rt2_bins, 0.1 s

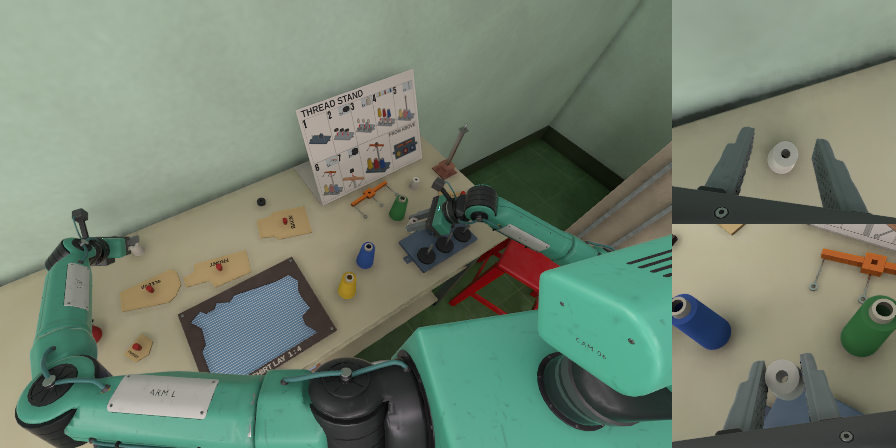R 535 -47 125, 31 55 -78, 87 -50 0, 28. L 611 776 79, 67 -7 -74, -11 -99 0, 50. Base. Camera 51 298 913, 54 -13 -83, -16 -99 5

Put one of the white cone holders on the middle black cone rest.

0 125 116 129 128 128 114 209 128 128 128 128 128 128 140 128 128 128
